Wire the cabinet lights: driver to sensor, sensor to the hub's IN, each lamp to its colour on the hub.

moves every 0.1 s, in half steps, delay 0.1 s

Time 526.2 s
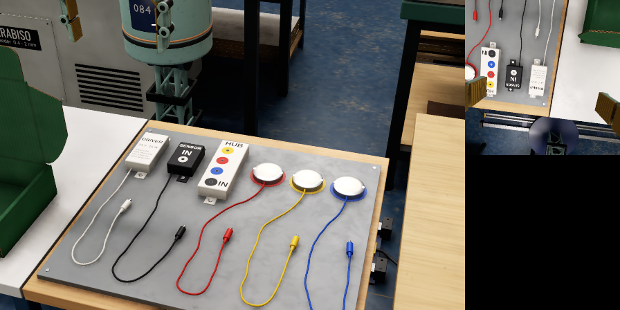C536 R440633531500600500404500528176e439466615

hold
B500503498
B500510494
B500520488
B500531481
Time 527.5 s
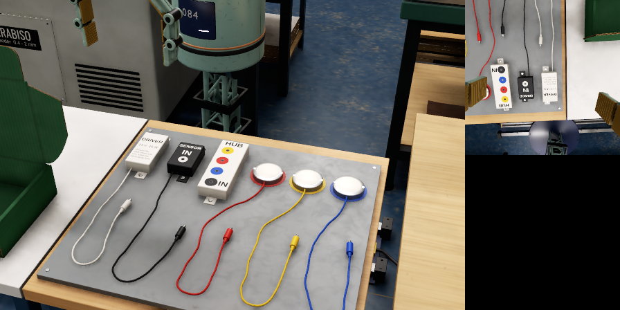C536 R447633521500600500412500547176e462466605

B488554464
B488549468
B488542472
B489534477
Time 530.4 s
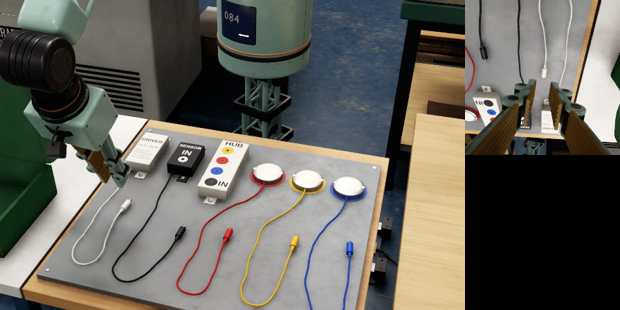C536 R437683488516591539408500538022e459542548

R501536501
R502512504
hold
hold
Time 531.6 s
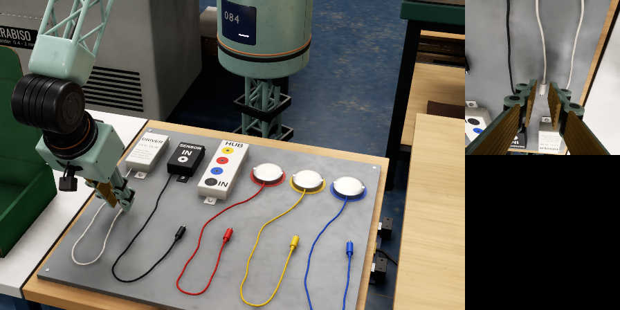C536 R438700492516591540407500537022e458551546

R502510504
R501502501
hold
hold
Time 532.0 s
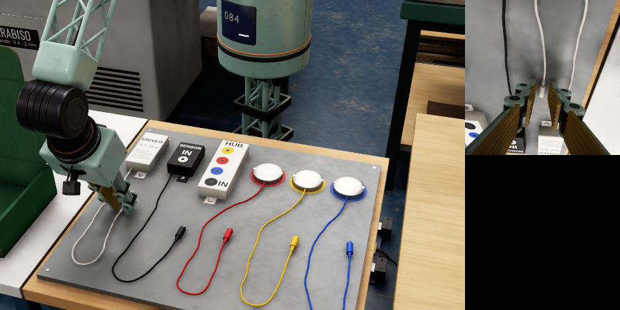C536 R438703493516591539407500537022e458552545

hold
R500500500500500500478
hold
hold
hold
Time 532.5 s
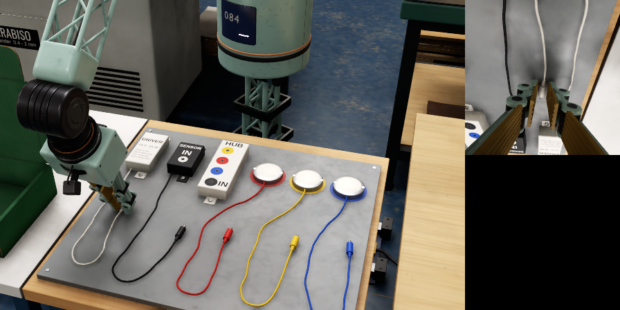C536 R438703493516591539407500537013e458552545

hold
hold
R500492500
R501476501
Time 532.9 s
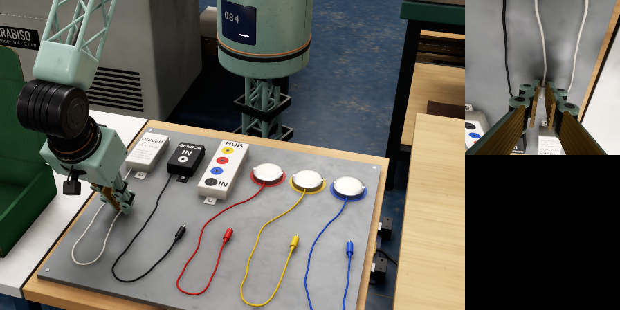C536 R438703493516591539407500537011e458552545

R506458505496506507500
R511444512491516519500
R514436518489524530500
R518440522487528539500
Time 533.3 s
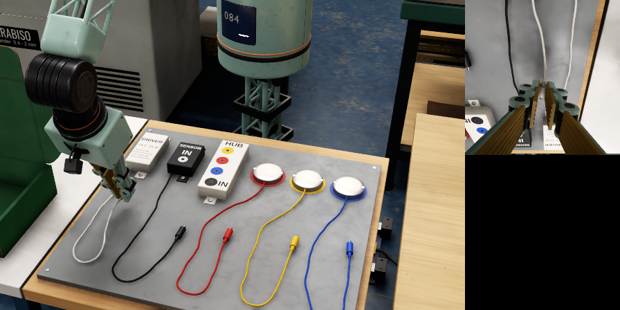C536 R440693495510593534411494545011e460540548

R520450523485530543500
R524456524487532542500
R525464523487530539500
R525472523488528537500
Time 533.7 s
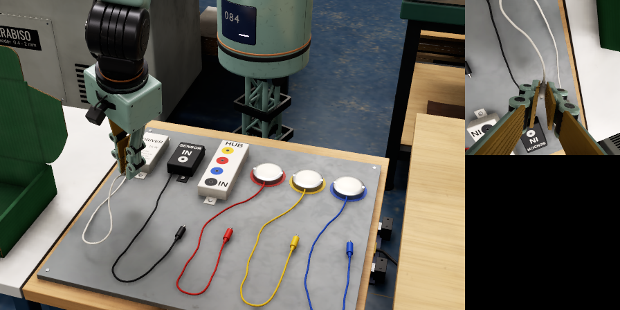C536 R444683500489597522429477566011e474515556

R527476524491526537500
R528480525491526535500
R530484527491526535500
R531486525491526535500
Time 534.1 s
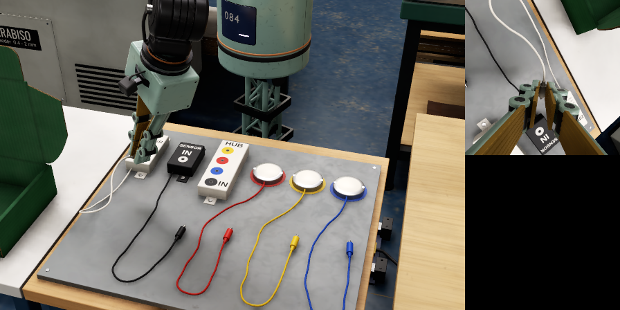C536 R450678506468593517450469581011e488504560

R534490525489526536500
R534496525491528537500
R534498528491528537500
R537500528488530540500
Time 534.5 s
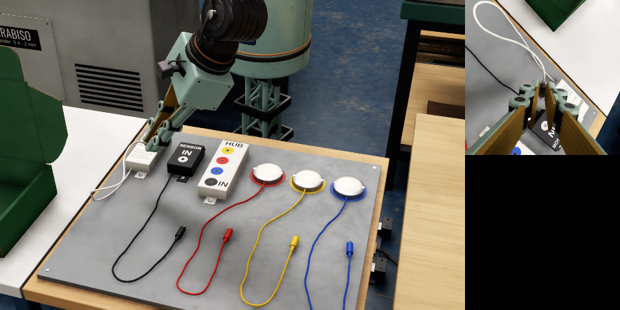C536 R457676511449584517476468592011e503503558

R540500530485532543500
R546502533484536548500
R549508538484540553500
R549520538485542556500
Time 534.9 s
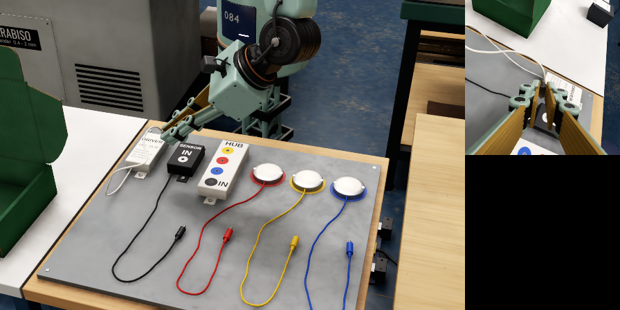C536 R466676519430568522509478597011e520511553

R545534537485542556500
R526554534487532545500
R506570527493520529500
R492562517496510513500
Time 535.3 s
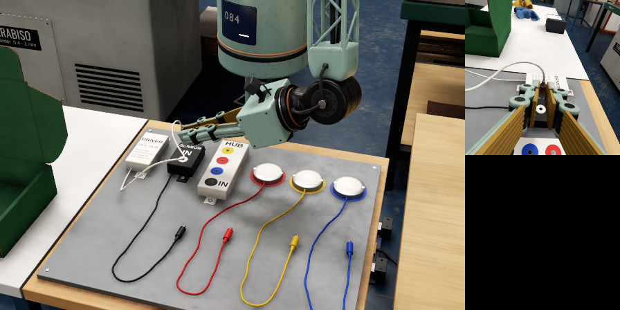C536 R474684526418545536539498592011e536535542

R492540509
R496516504
R500506500
hold
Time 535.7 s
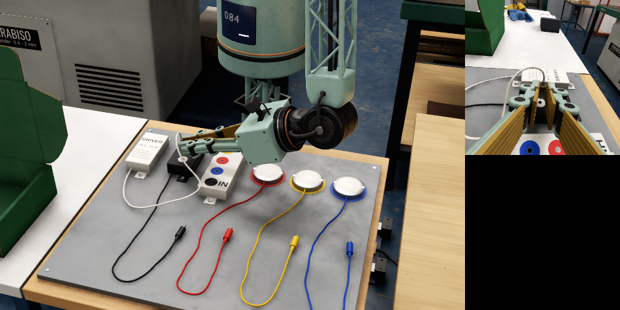C536 R472692528417542538541500591011e536547538

hold
hold
hold
hold
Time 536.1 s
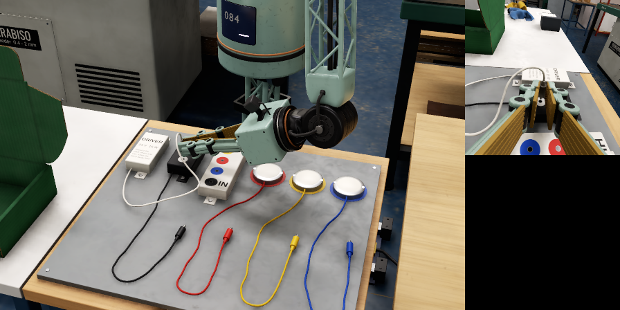C536 R472692528418543538541500591011e536546538

hold
hold
hold
R499502501
R499506501
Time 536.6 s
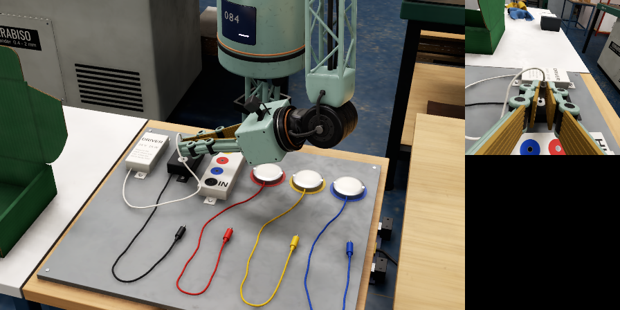C536 R472692528418543538541500591011e536546538

R497510500
R499510499
R500508500
R501508501
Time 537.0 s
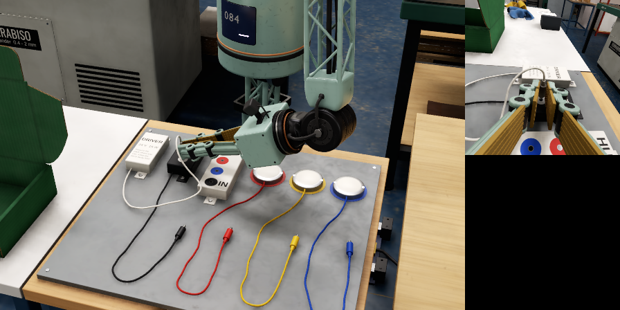C536 R472694528418542538542500591011e536548538

R500508500
R500510500
R499514501
R499516501
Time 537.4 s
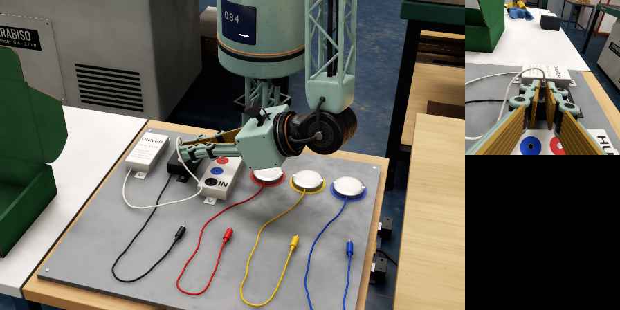C536 R472695528417542538542500591011e536549537

R497516503
R496518502
R496520502
R496520502
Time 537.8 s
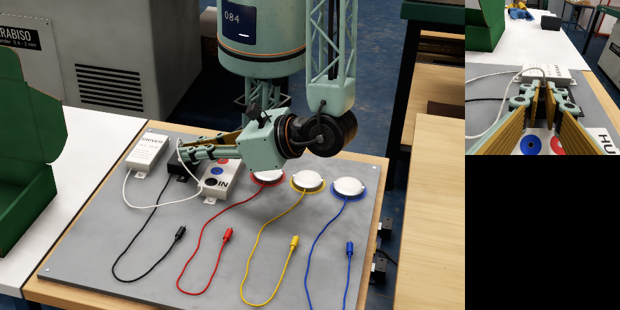C536 R472696528417541538541500591011e537551537

hold
hold
R497506500
R499498501
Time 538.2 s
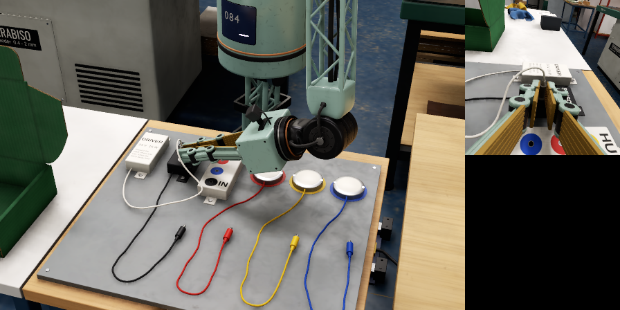C536 R472697528417541538541500591011e537552537

hold
R499498501
hold
hold
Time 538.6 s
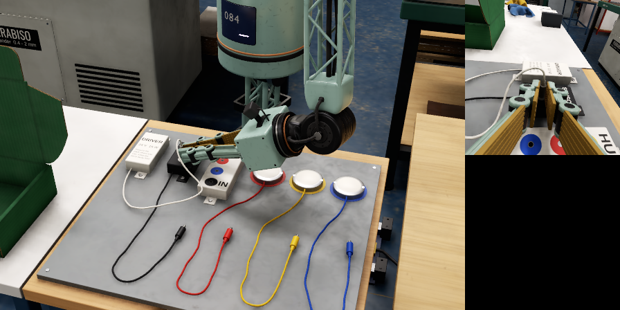C536 R472696528418543537541500591011e536549537

R499498501500500503511
hold
hold
hold
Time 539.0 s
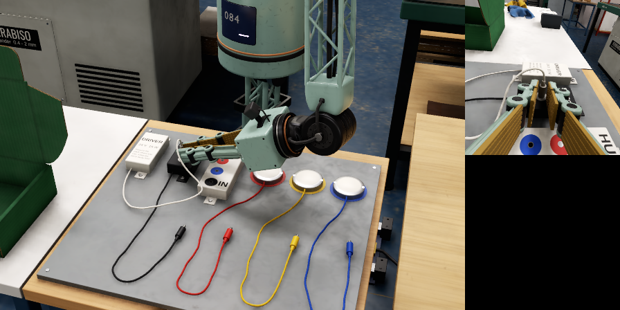C536 R472696528417542537541500591022e536550537

hold
hold
R503498497
R507496495
R518492492
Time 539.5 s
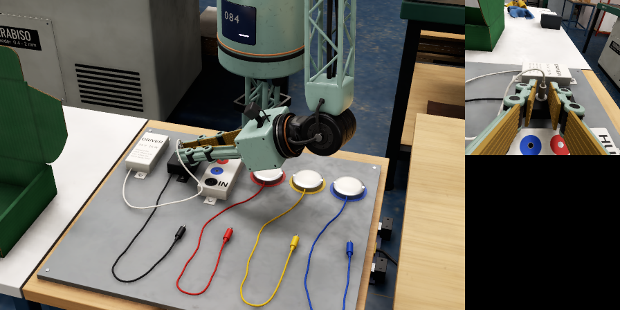C536 R472696528417542538541500591023e536550537

R530486487
R548476479501498496500
R564468471505492488500
R572462468509482478500
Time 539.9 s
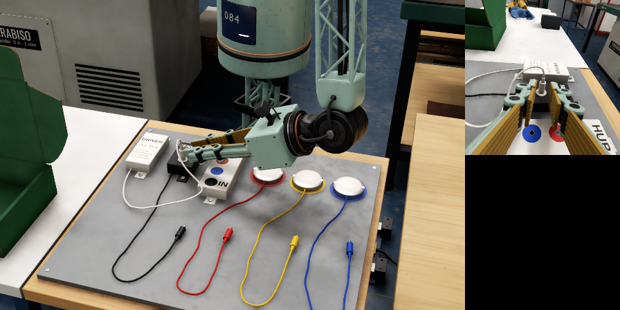C536 R479693525418543537541499591023e541548538

R570460466514472464500
R557464460519466455500
R538470446521462449500
R518480435520462448500
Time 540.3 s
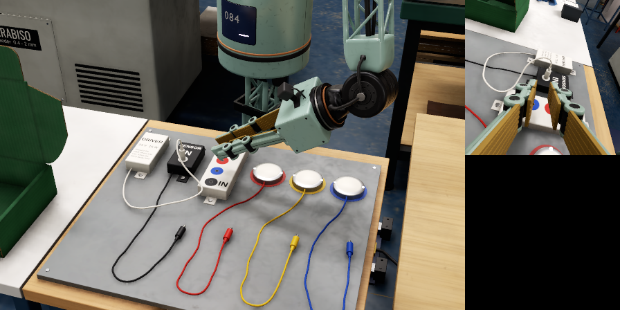C536 R494685518423558527520483596023e547530546

R502486432518466449500
R492492431517468451500
R485496433516468455500
R481496440513468458500
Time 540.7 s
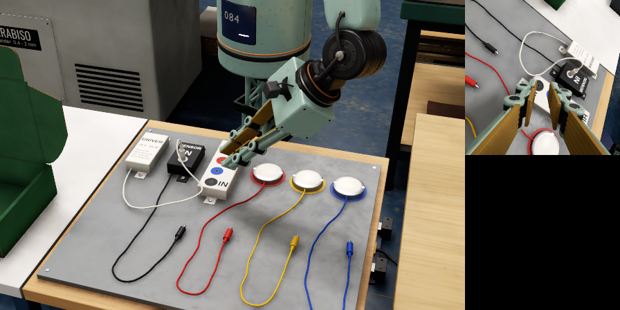C536 R496682503441578519485466593023e536517551

R480500442512470460500
R477502442512472460500
R476502443513472461500
R474504442513470461500
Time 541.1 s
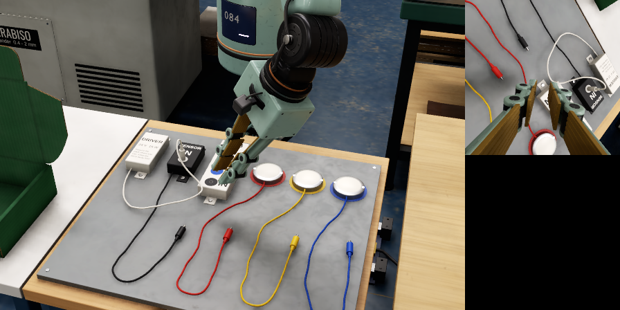C536 R492681491461590518455464582023e522514551

R473508443513470461500
R470508444512472460500
R466512442513470458500
R461514441515468457500
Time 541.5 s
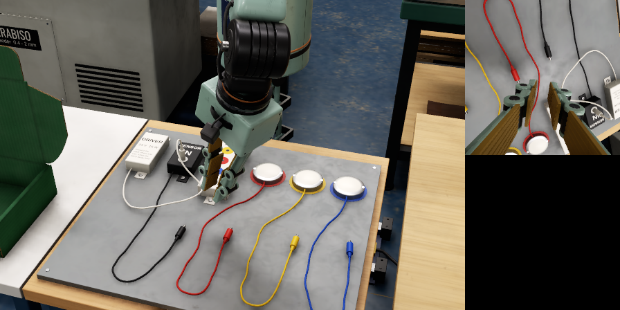C536 R488682479482596523430471565023e507522547

R457522446513470458500
R454526459512474463500
R451528467511476467500
R449532479508480473500
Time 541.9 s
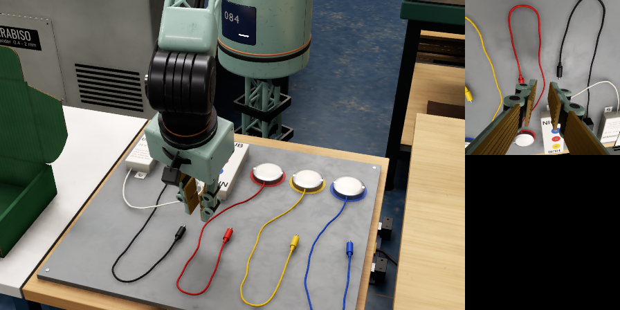C536 R479685468504594533411488545023e491544539

R446538500507486480500
R453534517504492487500
R467524519
R485512514
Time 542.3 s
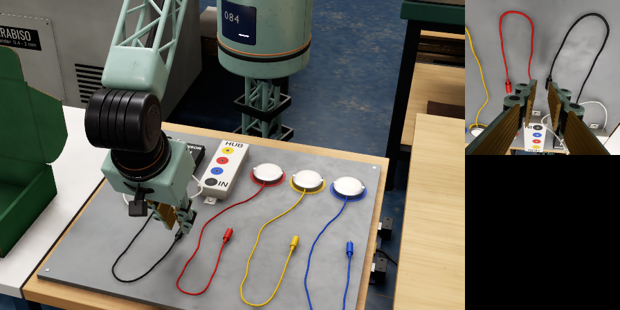C536 R469691466514591540406500533023e480563536

R495504506
hold
hold
hold
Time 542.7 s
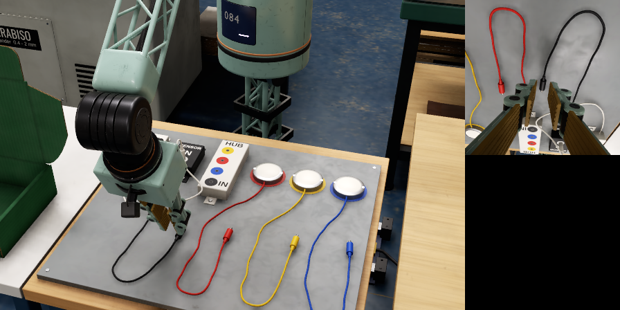C536 R467693468514591540406500533023e478562536

R500508503
R502516507
R502528513
R504536517
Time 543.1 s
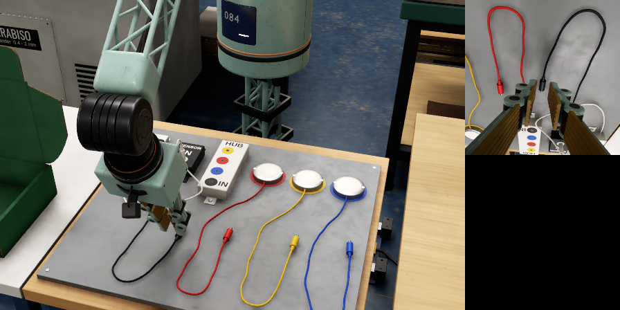C536 R467694469514591540406500533023e479562536

R504538517
R504532514
R503520508
R502510504
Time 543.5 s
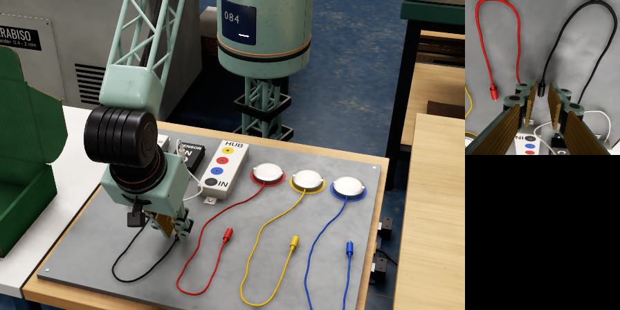C536 R468702472514591540406500533022e479563536

R501504501
hold
hold
R499502501500500500490
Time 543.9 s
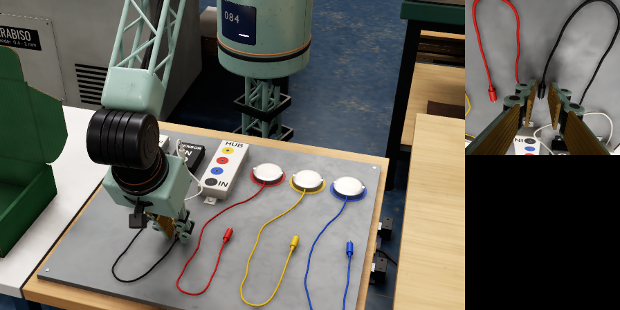C536 R468703472514591540406500533023e479563536

R499502501500500500490
R501502501501500501490
R500502500501500501484
hold
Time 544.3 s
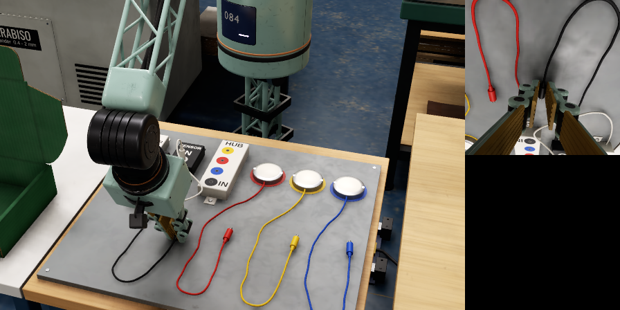C536 R468703472514591540406499534013e479563536

hold
hold
hold
R500494500
R501482501
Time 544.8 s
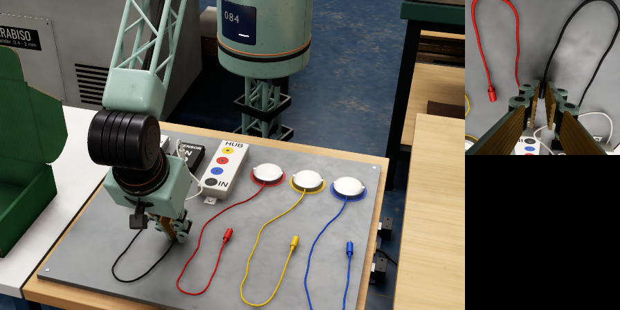C536 R468703472514591540406499533011e479564536

R503464505497504506500
R505448510491512516500
R506438514486520528500
R510440519482526535500
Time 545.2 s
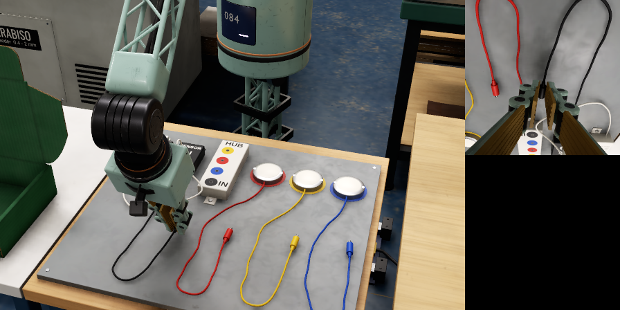C536 R469697474511592537407496538011e481553538

R511448521481528539500
R513454522481530542500
R515460522482528541500
R517464523484528539500
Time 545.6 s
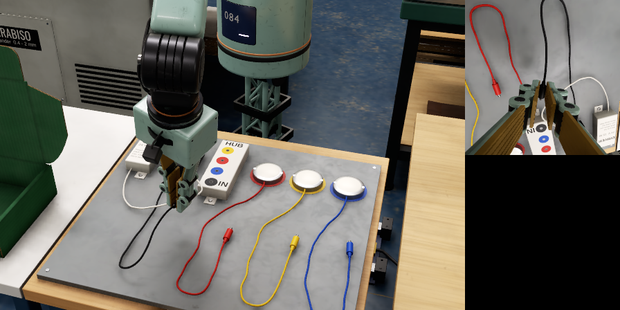C536 R471685478492597522421480558011e491525547

R520468526485528538500
R521474530485528538500
R523480531487526539500
R524484530487526539500
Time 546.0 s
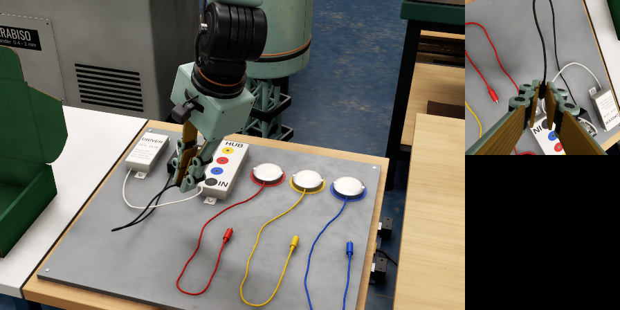C536 R474679484470594513442471576011e505512552

R524488530485528538500
R526492531485528538500
R529496534484528539500
R532500537484530542500
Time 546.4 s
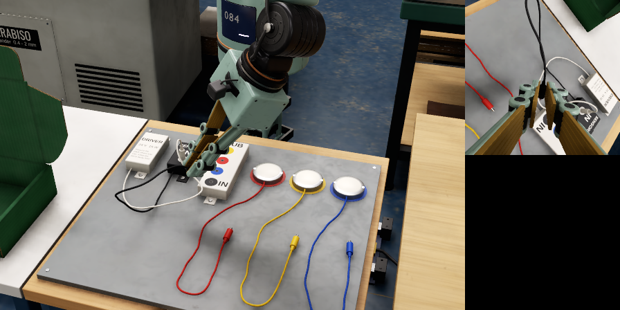C536 R479676491449585510467470589011e520510554

R533502538481534545500
R535508542479538551500
R534516543477538555500
R529532539479538554500
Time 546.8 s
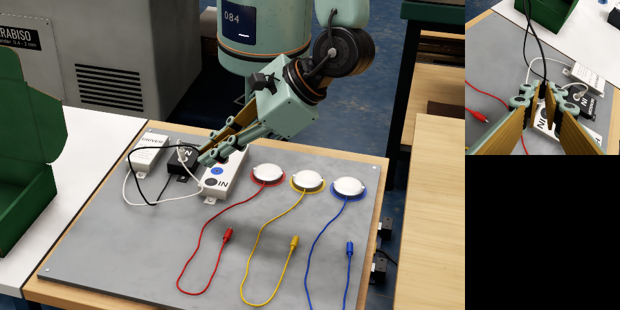C536 R486676499428568513499479598011e537519550

R522546533480536549500
R507558525488524535500
R495564517494512519500
R492550509496504507500
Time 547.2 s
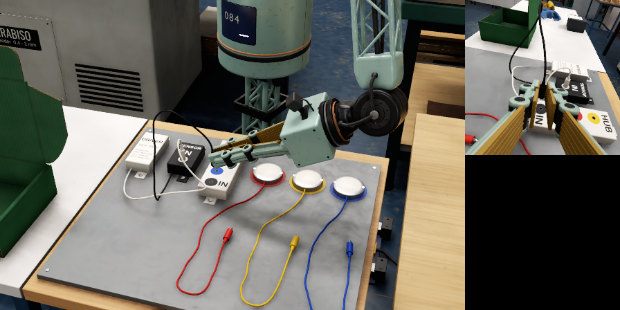C536 R491685507414545525527498596011e550543542

R496528504
hold
R500502500
hold
